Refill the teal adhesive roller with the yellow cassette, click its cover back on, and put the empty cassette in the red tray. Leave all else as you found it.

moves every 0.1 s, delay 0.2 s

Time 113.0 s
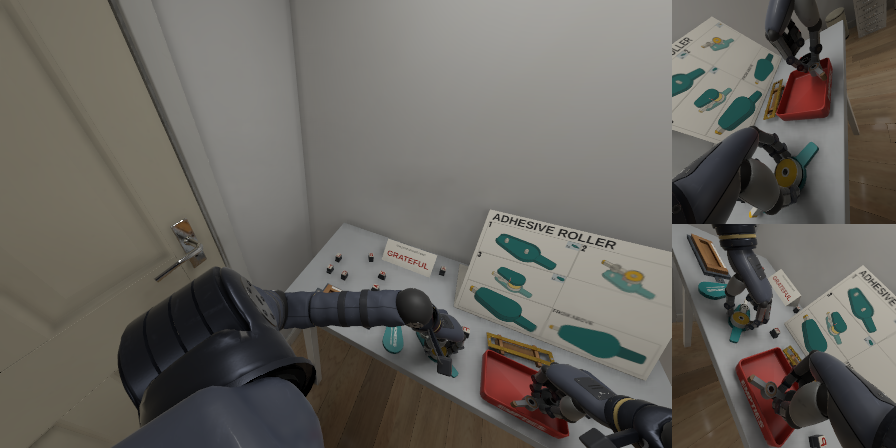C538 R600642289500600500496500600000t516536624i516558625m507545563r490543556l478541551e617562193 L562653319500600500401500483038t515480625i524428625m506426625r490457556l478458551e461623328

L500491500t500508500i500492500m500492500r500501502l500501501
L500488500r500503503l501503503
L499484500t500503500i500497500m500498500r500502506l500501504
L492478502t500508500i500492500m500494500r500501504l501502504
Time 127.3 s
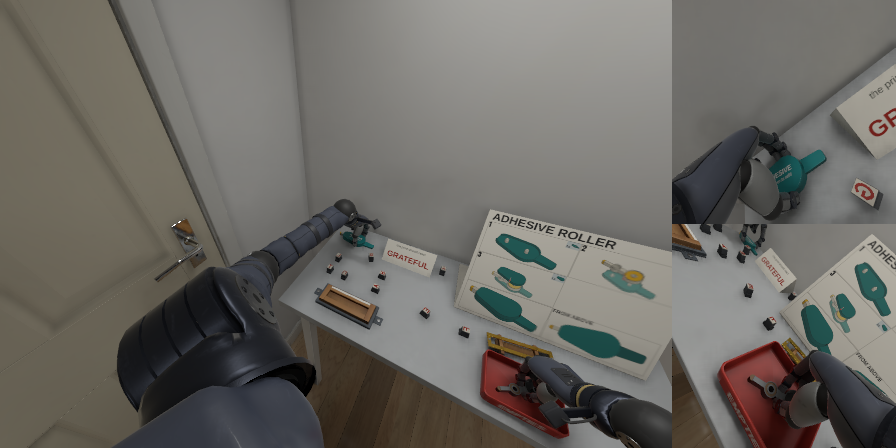C538 R603654298500600500506500600000t516536624i516558625m507545563r490543556l478541551e615572203 L521654423500600501450501413046t512486624i524426625m507424625r490457556l478459551e452607344

Rt500499500i500501500 Lt500501500i500499500m500499500
Rt500498500i500502500 Lt500502500i500497500m500498500
Rt500497499i500503499 Lt500502499i500496500m500496500
Rt500494500i499506500m500500502r500499501l500499501 Lt500506499i500494500m500494500r500501501l500501501
Rt500491500i499510500r500497503l500499504 Lt501512499i500487500m500485500r500500503l501503503
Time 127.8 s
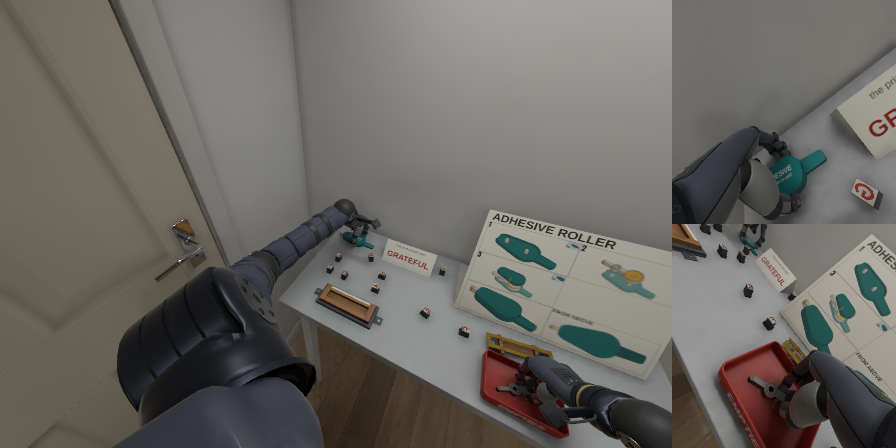C538 R603654298500600500506500600003t516534624i516560625m507545563r490543556l478541551e615572203 L521654422500600500450500413051t513489624i524423625m507422625r490457556l478459551e453607344

Rm500499507r500498506l500499503 Lt502509500m500489500r500502506l500502505
Ri499507500m500499504r500499504l501499506 Lt502504501m500494501r500501504
Ri500502500m500499508r500500503l501499504 L500500500r500503504l500500503
Rm500499504r500501504l501499504 Lt501498500r500502503
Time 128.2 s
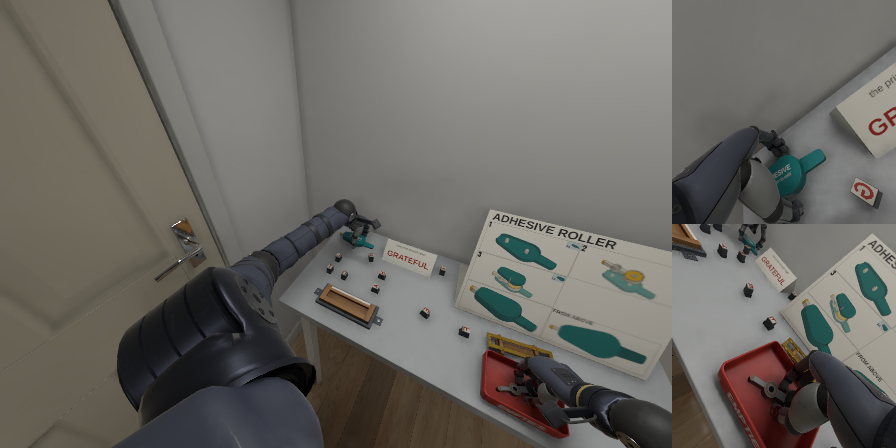C538 R603654298500600500506500600016t516526624i515569625m507544567r490540560l478540554e615572202 L521654422500600500450500413074t514499624i524411625m507409625r490458560l478461555e453607344

R500499500i500499500m500499504 Lr500501503l501500502
Rm500500502r500501503 L500499500t500499500r500500502
R500499500r500500502l500500501 L500498500r500500502l501500502
R500497500 L500495500r500500502l500500502
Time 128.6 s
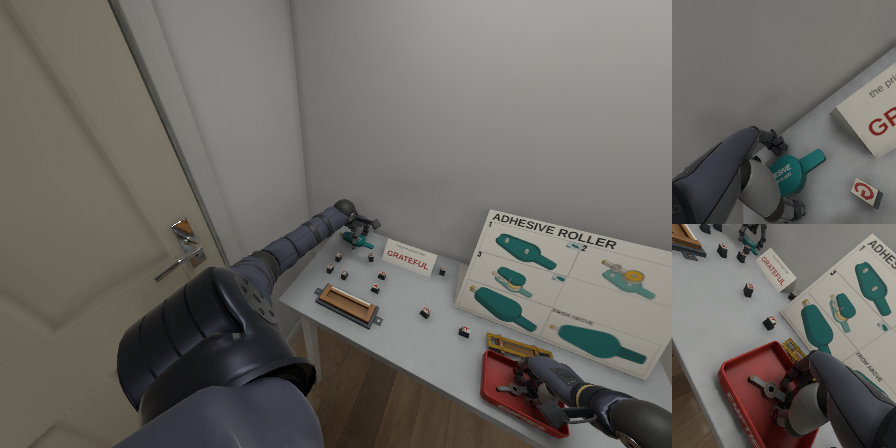C538 R603654298500600500506500600017t515525624i515570625m507543573r490541564l479539559e615572202 L521655422500600500450500413072t515497624i524410625m507410626r490460564l479461557e453607343

R500494500r500499501 L500491500
R500489499 L500487500
R500483499 L500483499
R500478500t500492500i500507500 L500479499
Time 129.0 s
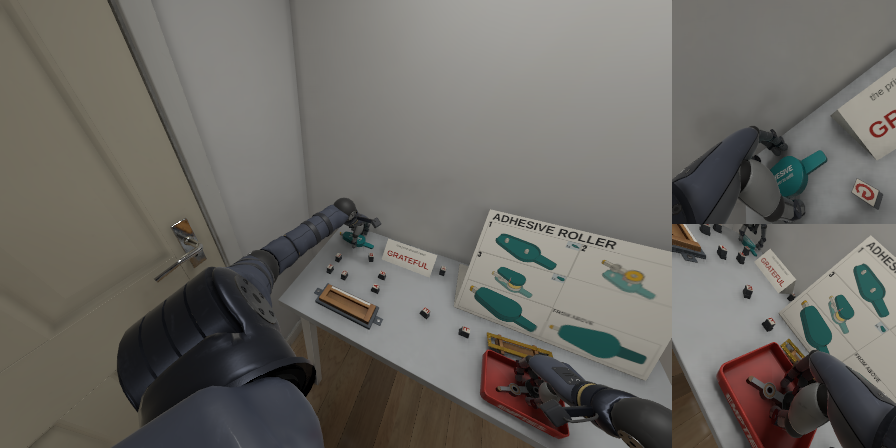C538 R603652298500600500506500600017t515525624i515570625m507543574r490540566l478539560e615570202 L521652422500600500450500413072t515497624i524410625m507410626r490460566l479461559e452606344

R500475500t500490500i500510500 L500475499
R500471500 L502471496
R500464500i500504500 L504466489
R500462500 L505465484
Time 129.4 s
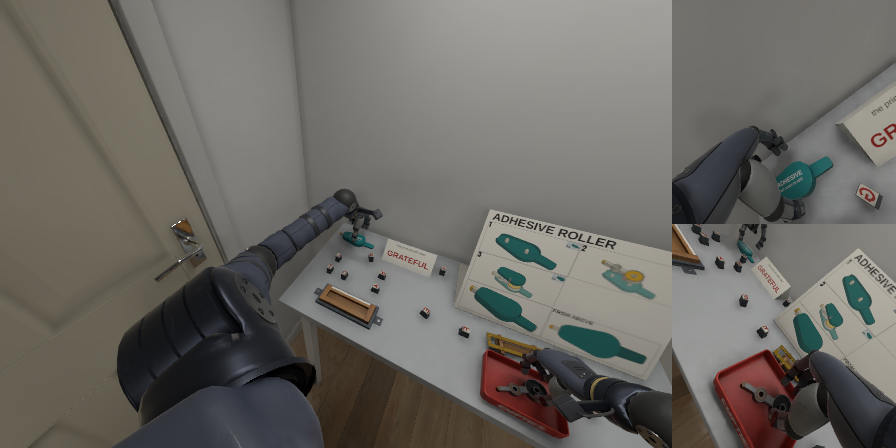C538 R603642298500600500507500600028t515517624i515577625m507543574r490540566l478539560e617564200 L521642422500600500450500413072t515497624i524410625m507410626r490460566l479461559e451603346

R500469499 L506473484
R500479500 L505484488
R500490501 L503494494
hold
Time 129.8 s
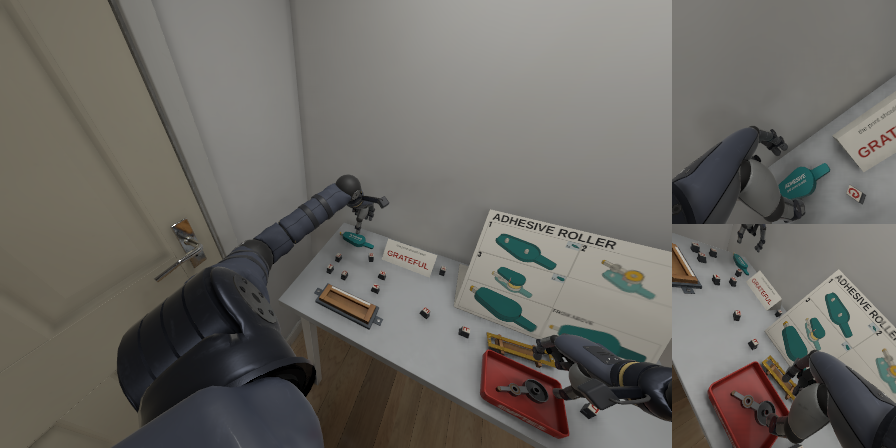C538 R603627298501600501507499600031t515515624i515579625m507543574r490540566l478539560e617556198 L523629415500600500450501413072t515497624i524410625m507410626r490460566l479461559e449601347

hold
hold
hold
hold
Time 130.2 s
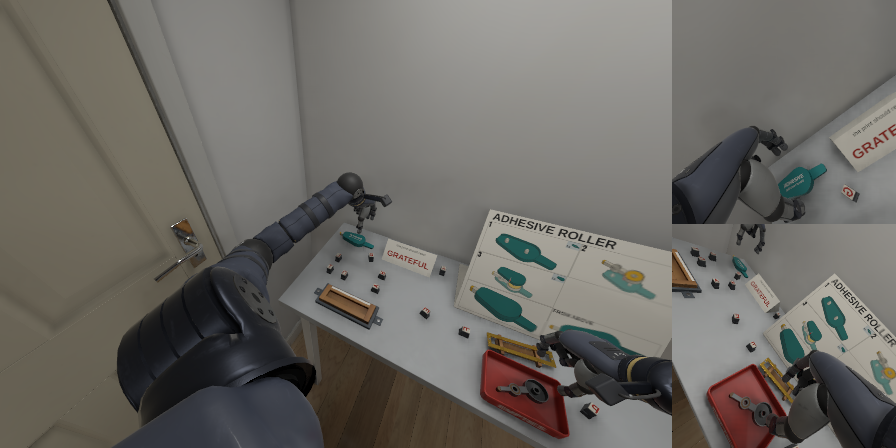C538 R603626298500600500506500600031t515515624i515579625m507543574r490540566l478539560e617556198 L524628415500600500450500413072t515497624i524410625m507410626r490460566l479461559e449601347

hold
hold
L500499500
hold
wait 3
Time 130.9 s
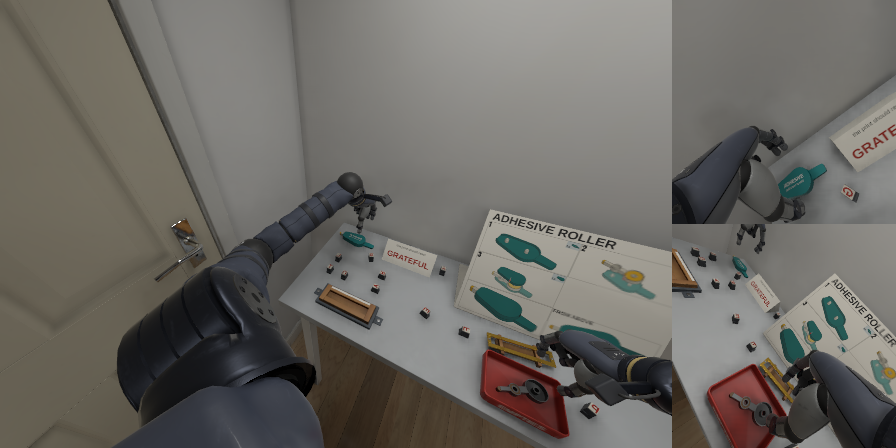C538 R603627298500600500506500600031t515515624i515579625m507543574r490540566l478539560e617556198 L524628415500600500450500413072t515497624i524410625m507410626r490460566l479461559e449601347

hold
hold
hold
hold
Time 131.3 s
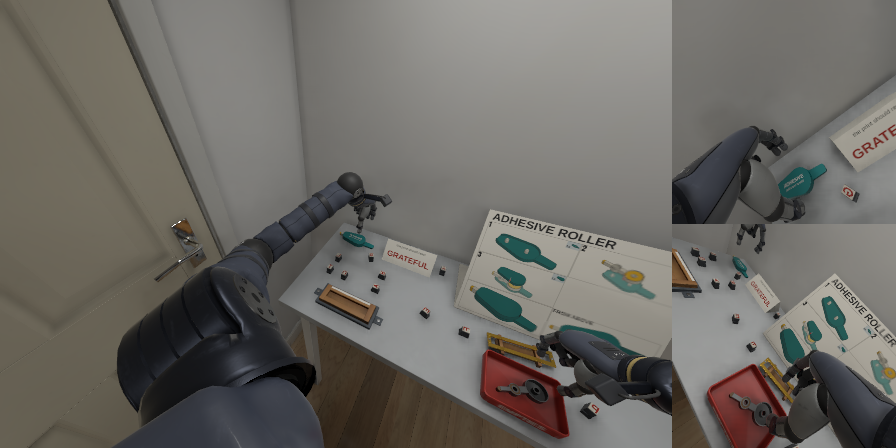C538 R603627298500600500506500600031t515515624i515579625m507543574r490540566l478539560e617556198 L524628415500600500450500413072t515497624i524410625m507410626r490460566l479461559e449601347

done
